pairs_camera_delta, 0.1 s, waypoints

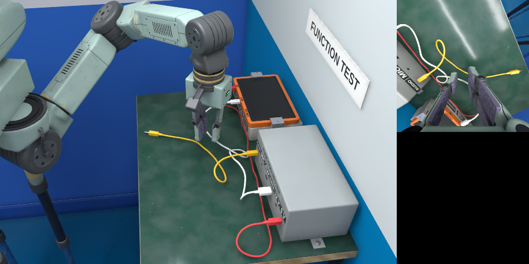R 23 -1 914, 1 75 66, -90 -28 34, 23. Base. Camera 685, 0 -75 -66

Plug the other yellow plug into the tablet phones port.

position x=-31 y=-11 z=+17 rotation rx=-0.1 ry=-19.9 rz=-16.7 | base forward=+0 left=+0 turn_left=+0.0
